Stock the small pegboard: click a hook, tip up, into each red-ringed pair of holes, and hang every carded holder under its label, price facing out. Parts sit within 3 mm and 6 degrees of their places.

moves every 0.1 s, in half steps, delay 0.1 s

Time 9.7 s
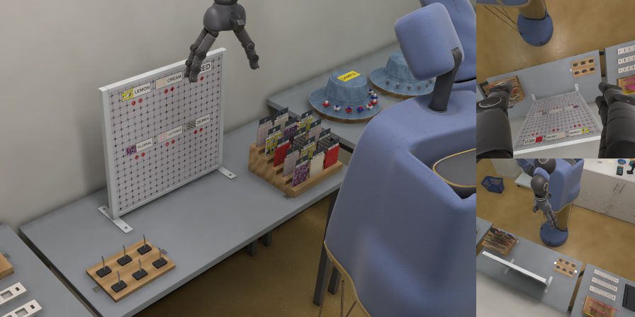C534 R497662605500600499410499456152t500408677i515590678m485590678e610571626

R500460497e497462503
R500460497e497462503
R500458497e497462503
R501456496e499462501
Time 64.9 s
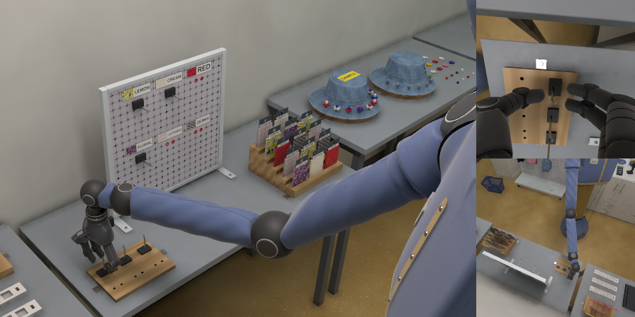C534 R413815576500600500431500572034t500470659i515527661m485527661e534740527

hold
R503506500
R502518501
R502526501
R502524501502502501500
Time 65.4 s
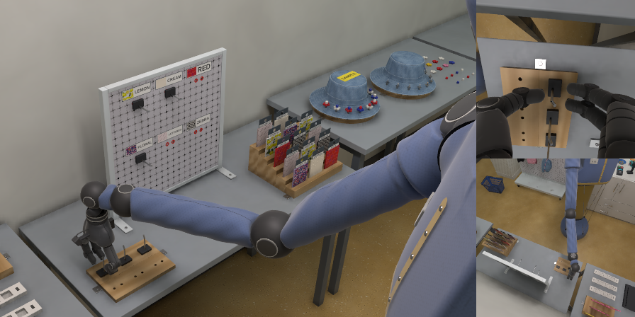C534 R413818576500600500431500572034t500470659i515527661m485527661e534740528

R503520500
R502512497
R501504498500500500500
hold
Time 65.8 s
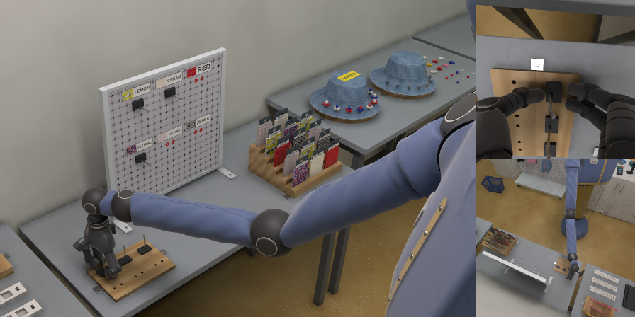C534 R413823577500600500431500573034t500470659i515527661m485527661e534739528

hold
R502496497t500507499i500495499m500495499
Rt500508499i500494499m500494499
Rt500507500
